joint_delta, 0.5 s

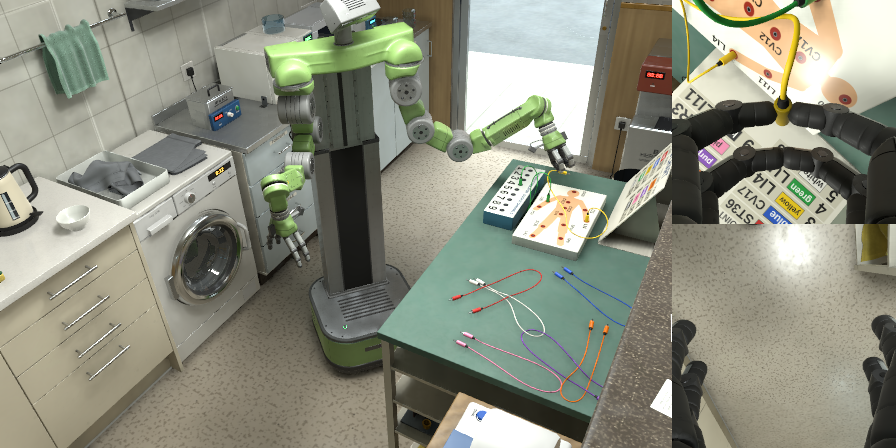R joints 26 -36 95 55 115 155 60, 397 -341 912, -2 3 -100, 88 48 0, 126, tips 18 -74 147, 18 74 147, -18 74 147, -18 -74 147. L joints 74 17 28 77 71 -119 -37, 363 701 947, 59 20 -78, -79 31 -52, 6, tips 18 10 131, 18 -12 130, -18 -6 129, -18 6 130. Torso joints 679. Base. Camera 1975 -508 2111, -80 17 -57, 27 96 -9

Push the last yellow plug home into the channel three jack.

Rt500500500i500500500m500500500r500500500 L515507546458568425633494t500495497i500509495m500505497r500494497 B500500500
